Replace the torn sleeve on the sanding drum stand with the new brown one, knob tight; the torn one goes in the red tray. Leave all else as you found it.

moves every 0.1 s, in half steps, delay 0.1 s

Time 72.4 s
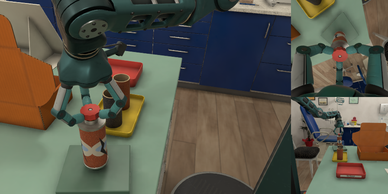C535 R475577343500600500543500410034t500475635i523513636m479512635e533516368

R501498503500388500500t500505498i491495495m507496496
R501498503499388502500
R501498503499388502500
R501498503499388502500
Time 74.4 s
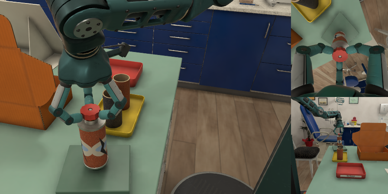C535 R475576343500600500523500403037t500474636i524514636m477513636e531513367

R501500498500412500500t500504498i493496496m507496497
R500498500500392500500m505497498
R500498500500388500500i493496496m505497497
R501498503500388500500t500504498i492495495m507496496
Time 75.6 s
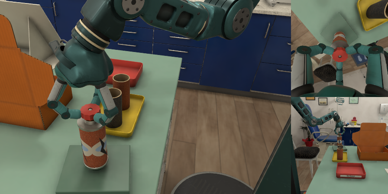C535 R475576343499600500595500531033t500476635i522513636m479512635e546534383

R502498501498496499500t500501499i498499499m502499499
R502498501500500500500t500499500i501500500m499500500
R500500500501512498500t500499500
R502500501501550498500t500498500i501501500m499501500
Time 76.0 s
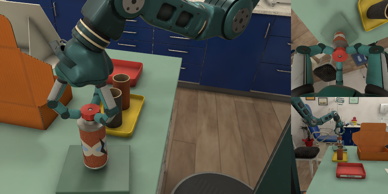C535 R475576343499600500595501532036t500475635i523513636m477513636e546535384

R502500501501588498500
R500500500500606500500
R498500499500610500500
R498500499500610500500
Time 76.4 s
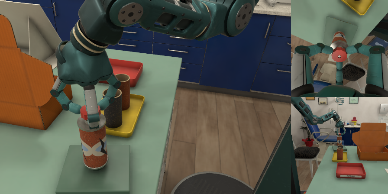C535 R475576343500600500595500469038t500473635i524514636m476514636e544531378

R500500500502612501500
R501500498502612501500
R500498500500602500500t500503501i498499501m502499501
R499498502501566498500t500502500i498499499m501499499
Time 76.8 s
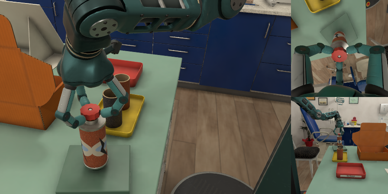C535 R475576343500600500542500409038t500473636i524514636m476514636e535520369

R500498500501522498500t500505498i494497497m505497497
R501498498500462500500t500506497i491495495m508495495
R501498498498412499500
R500498500500390500500t500506497i491495495
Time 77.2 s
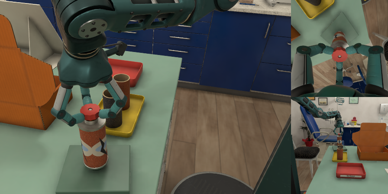C535 R475576343500600500543500410033t500475635i522513636m479512635e533516367

R500498500499388502500t500507497i491495495m508495496
R500498500499388502500
R500498500499388502500
R502498501500388500500
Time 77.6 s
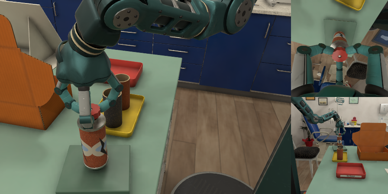C535 R475576343501600500596499471033t500476636i522513636m479512635e542529376

R502498501500394500500t500505497i493496496m506497497
R499498502499432502500t500502499i498499499m502499499
R499498502499472502500t500499500i501500500m499500500
Rt500498500
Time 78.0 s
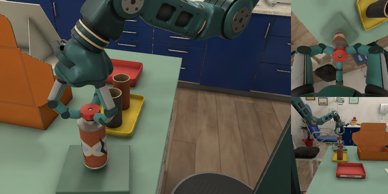C535 R475576343500600500595500532034t500475636i523513636m478513635e545534383

R500500500500510500500t500498500i501501500m499501500
R500500500501550498500
R502500501501590498500m500500499
R500500500500608500500m500500499
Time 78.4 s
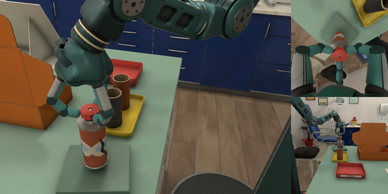C535 R475576343501600500600499509038t500473636i524514636m476514636e545534382

R500500500500610500500
R499500497500610500500
R498500499502610501500
R500500500502610501500
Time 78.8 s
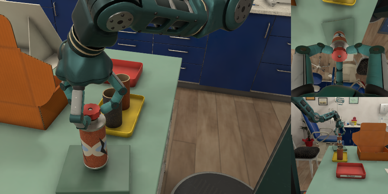C535 R475576343500600499574499433038t500473636i524514636m476514635e540527374

R500498500500604500500t500503500i498499500m501500501
R499498502501568498500t500500501i500500501m503498501
R500498500501520498500t500501500i499499500m500500501
R501500498500460500500t500503498i495497497m504498498
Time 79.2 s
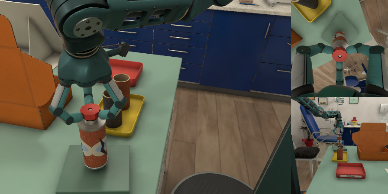C535 R475576343500600500523500403037t500474637i524514637m477513636e531513367

R501500498500412500500t500505497i492496495m505497496
R502498501500392500500t500505497m506497497
R500498500499388502500t500506497i493496496m506497497
R499498502499388502500i492495496m506496497
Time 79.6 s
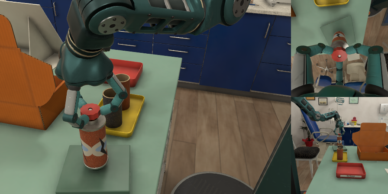C535 R475576343501600500576499435034t500474636i522513635m479512635e538523371

R499498502500388500500t500506497m507496496
R499498502500388500500t500506497
R499498502499396502500t500505498i494496497m505497497
R499498502499432502500t500501499i498499499m502499499
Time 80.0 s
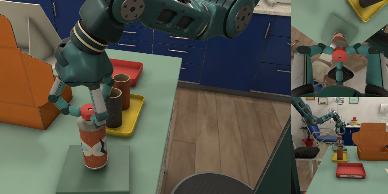C535 R475576343501600501599499512033t500475636i522513636m479512635e545533380

R499498502499470502500t500499500i501500500m499500500
R499498502498494499500t500498500
R500500500498512499500i501501500m499501500
R500500500501550498500
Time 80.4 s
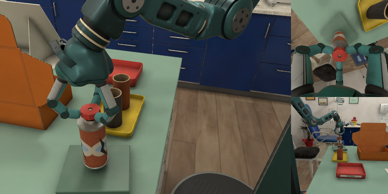C535 R475576343500600500595500532037t500473636i523513636m477513636e546534384

R500500500501588498500
R500500500500608500500i500500499m500500499
R500500500500610500500
R499500497500610500500
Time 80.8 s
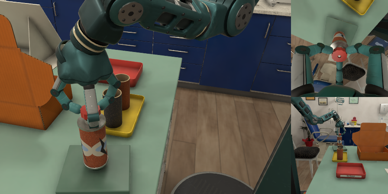C535 R475576343500600499595500468038t500473636i524514636m477514635e544531378

R498500499503610499500
R500500500503610499500
R500498500500604500500t500503501i499499501m501500502
R499498502500568500500t500500501i501500501m502499502
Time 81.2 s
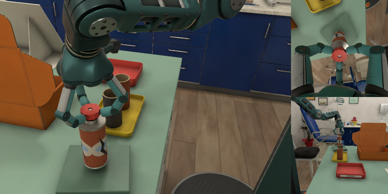C535 R475576343500600500542500409038t500473636i524514635m477513635e535520369

R500498500500520500500m499501501
R501500498500460500500t500502498i496498498m502499498
R501500498500414500500t500504498i494496497m504498497
R502500501500392500500t500505498
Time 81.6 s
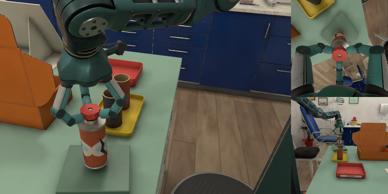C535 R475576343500600500543500410036t500474636i523513636m478513635e533516368

R500498500500388500500t500505498i495497498m504497498
R499498502500388500500t500506498i494497497m505497498
R499498502499388502500t500506497i493496496m506496497
R500498500499388502500t500507496i492495495m507496496
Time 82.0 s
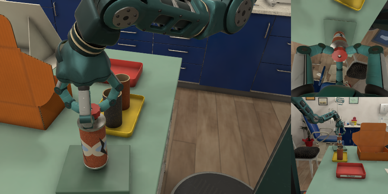C535 R475576343501600500596499471034t500475636i522513636m479512635e542529376

R499498502499396502500i491494495m508495496
R499498502499434502500
R499498502499474502500
R499498502500496500500
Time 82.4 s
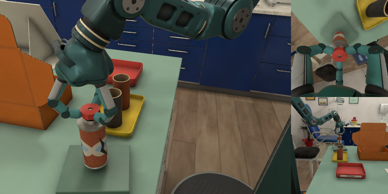C535 R475576343500600500595500530033t500475636i522513636m479512635e546534383

Rt500505497i493496496m506496496
Rt500504498i495497497m505497497
R500498500500498500500t500501499i498499499m502499499
R500498500500496500500t500499500i501500500m499500500
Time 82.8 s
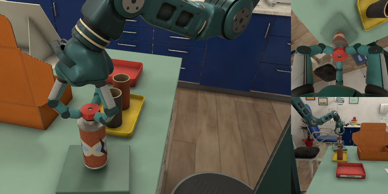C535 R475576343500600500595500531033t500475636i522513636m479512635e546534384

Rt500499500
R500500500500510500500t500498500i501501500m499501500
R500500500501550498500
R500500500501588498500
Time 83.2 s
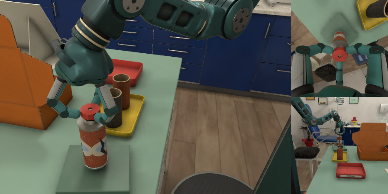C535 R475576343500600500597500525037t500473636i524514636m477513636e546534383

R500500500500606500500
R500500500500610500500
R499500497500610500500
R498500499502610501500
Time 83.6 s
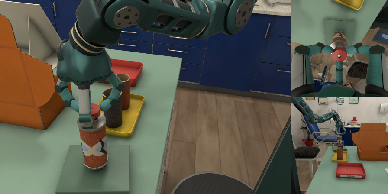C535 R475576343500600499586499450038t500472636i524514636m476514636e542529376

R500500500503610499500
R500500500501604498500t500504500i498499500m501499501
R499498502500568500500t500503499m501499500
R499498502500520500500t500505498i494497498m505497498
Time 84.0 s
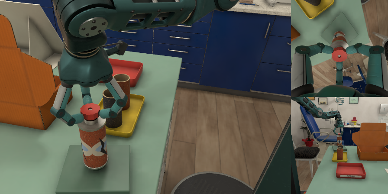C535 R475576343500600500527500404037t500474637i523513636m477513636e533515367

R501500498500460500500t500506496i491495495m508495495
R501500498500414500500t500504498i493496496m506497497
R500498500500392500500t500505498i492496496m506497497
R500498500500386500500t500506498i492495496m507496497
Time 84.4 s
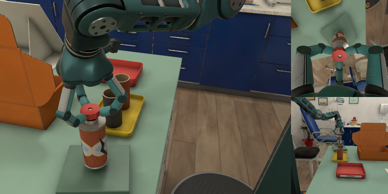C535 R475576343501600500560500420033t500475636i522513636m479512635e535520369

R500498500499388502500t500507497i491495495m508495496
R502498501499388502500i490494494
R502498501499388502500
R500498500500394500500t500505498i493496496m506497497
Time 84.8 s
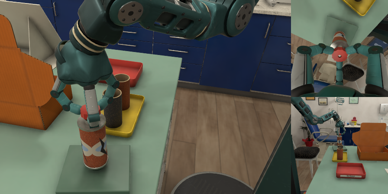C535 R475576343500600500600500491033t500476636i522513636m479512636e544531378

R500498500499432502500t500502499i498499499m502499499
R499498502499472502500t500499500i501500500m499500500
Rt500498500
R500500500501510498500t500498500i501501500m499501500
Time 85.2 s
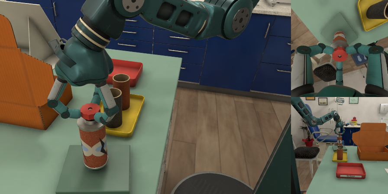C535 R475576343499600500594501533036t500474636i523513636m478513636e546534384

R502500501501550498500
R502500501500590500500i501501499
R500502500500608500500
R498500499500610500500i500500499m500500499
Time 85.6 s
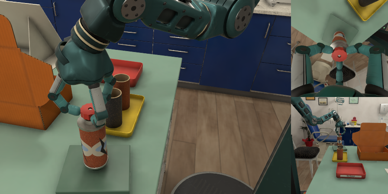C535 R475576343500600500599500488038t500473636i524514636m476514636e545533380

R499500497500610500500i499500500
R498500499502610501500
R500498500502610501500
R500498500500602500500t500503500i499499501m501499501
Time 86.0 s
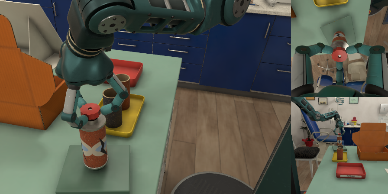C535 R475576343500600500559500419038t500473636i524514636m477514635e538523371

R499498502501568498500t500502499i499499500m501500500
R500498500501522498500t500504498i495497498m505497498
R501500498500460500500t500506496i491495495m508495495
R501500498500412500500t500504498i493496496m506497497
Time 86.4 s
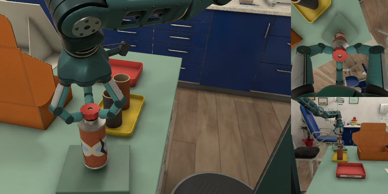C535 R475576343500600500527500404035t500475636i523513636m478513635e531513367

R500498500500392500500t500505498i493496497m506497498
R500498500499388502500t500506498i492495496m507496497
R500498500499388502500t500507497i491495495m508495496
R502498501500388500500i490494494
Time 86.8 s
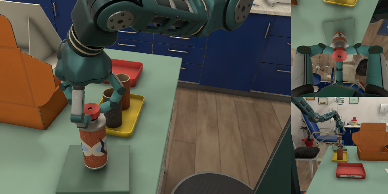C535 R475576343500600500588500452033t500475636i522513636m479512635e540526374

R502500501500388500500i491495495
R499500502499394502500t500505497i493496496m506497497
R499498502499430502500t500502499i498499499m502499499
R499498502500470500500t500499500i501500500m499500500
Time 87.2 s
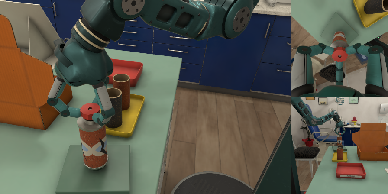C535 R475576343500600500596500527033t500476636i522513636m479512635e545534382

R499500502500496500500t500498500i501501500
R500500500500512500500t500498500i501501500m499501500
R502500501500550500500
R502500501499588497500t500499500
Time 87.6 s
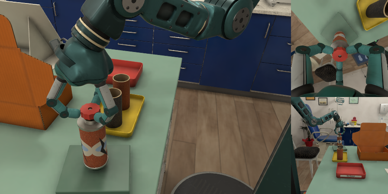C535 R475576343500600500597500526037t500473636i524514636m477513636e546534383

R500500500500608500500
R498500499502610501500m500500499
R499500497502610501500
R498500499500610500500
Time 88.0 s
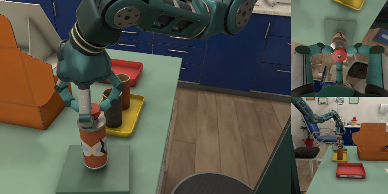C535 R475576343500600500587500450038t500472636i524514636m476514635e542529376

R500500500500610500500
R499498502501604498500t500503500i498499500m501499501
R499498502501568498500t500502500m500500501
R500498500500522500500t500504498i494497497m505497498
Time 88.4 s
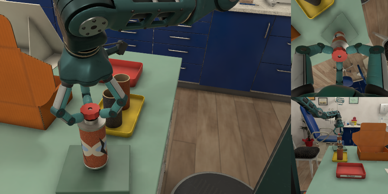C535 R475576343500600500527500404037t500474636i524514636m477513636e533516368

R501500498500460500500t500506497i491495495m508495496
R501500498500412500500t500504498i493496496m506496497
R500498500500392500500t500505498i493496496m506497497
R500498500500388500500t500506498i492495496m506496497
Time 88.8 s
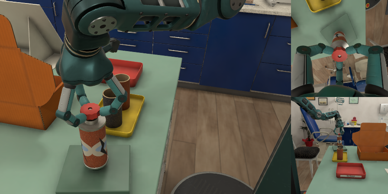C535 R475576343501600500561500421033t500475636i522513636m479512635e535520369

R500498500499388502500t500507497i491494495m508495496
R502498501499388502500
R502498501499388502500
R499500502500396500500
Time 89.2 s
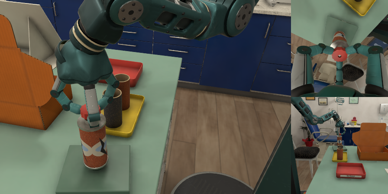C535 R475576343500600500600500492033t500476636i522513636m479512635e544531378

R499498502499434502500t500506497m507496496
R499498502499476502500
Rt500504497i493496496m505497497
Rt500503498i495497497m504498498
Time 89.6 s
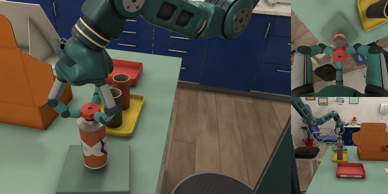C535 R475576343500600500595501531033t500476636i522513636m479512635e546534383

Rt500502499i496498499m503498499
R500498500500498500500t500501500i499499500m501499500
R500500500501496498500t500499500i500500499m500500499
Ri501500499m499500499
R500500500500510500500t500498499i501501499m499501499
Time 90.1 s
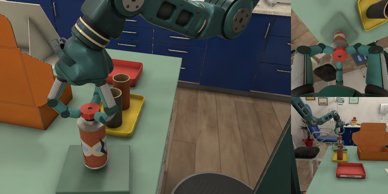C535 R475576343500600500595500532035t500475636i523513637m478513636e545534383

R502500501500550500500
R502500501500588500500
R500500500500606500500
R498500499500610500500
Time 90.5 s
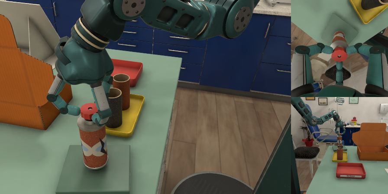C535 R475576343500600500600500499038t500473636i524514636m476514635e545533381

R499500497502610501500
R498500499503610499500
R498500499501610498500t500499500
R500498500500604500500t500503501i498499501m501499501
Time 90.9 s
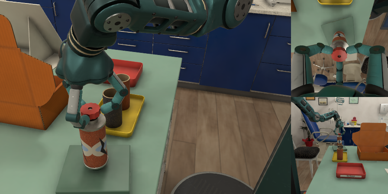C535 R475576343500600500567500426038t500473636i524514636m476514635e538523371

R500498500502568501500t500502501i499499500
R500498500500520500500t500505498i495497497m504497498
R500498500498460499500t500506497i491495495m508496496
R500500500498414499500
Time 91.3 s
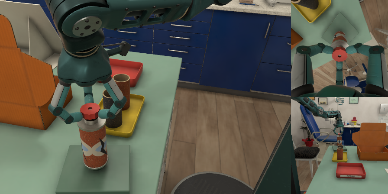C535 R475576343500600500524500403036t500474636i523513636m478513636e531513367

R500498500500392500500i493496497m505497498
R500498500501388503500t500506497i493496496m506497497
R500498500499386502500i492495495m507496496
R502498501500388500500t500507497i490494495m508495496
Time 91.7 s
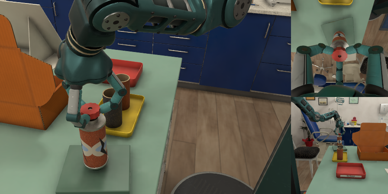C535 R475576343501600500582500443033t500475636i522513636m479512635e540526374

R502498501500388500500
R499498502499396502500t500505497i493496496m506497497
R499498502499432502500t500502499i498499499m502499499
R499498502499472502500t500499500i501500500m499500500
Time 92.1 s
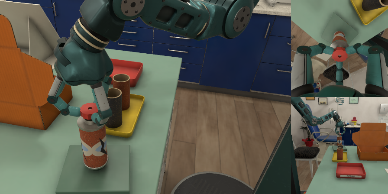C535 R475576343500600500598499521033t500476636i522513636m479512635e545534382

Rt500498500i501501500
R500500500500510500500i501501499m499501499
R502502501501550498500
R502502501501590498500
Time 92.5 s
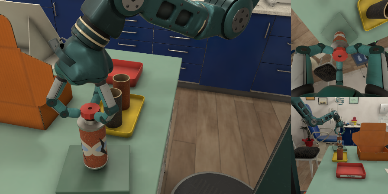C535 R475575343499600500595501530037t500474636i524514636m477513636e546534383

R500500500500608500500t500499500
R498498499500610500500
R499500497500610500500
R500500500502610501500
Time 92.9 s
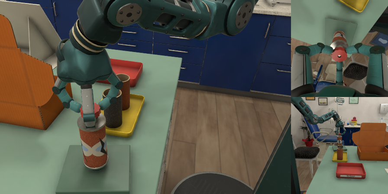C535 R475576343500600499591499459038t500472636i524514635m476514635e542529376

R500498500503610499500i500500501m500500501
R500498500501602498500t500503500i499499501m501500501
R499498502500566500500t500501500i497498501m499501501
R499500502500520500500t500503499i497498499m503498499
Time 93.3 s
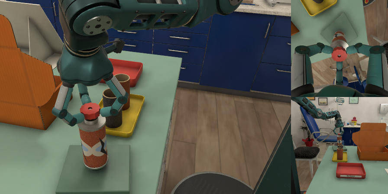C535 R475576343500600500534500406038t500473636i524514636m477514636e533516367

R500500500500462500500t500505498i494496496m506496497
R501500498500414500500t500504499i495497497m505497498
R500500500500392500500t500502499i496498498m503499499
R500498500500388500500t500503498i495497497m503498498
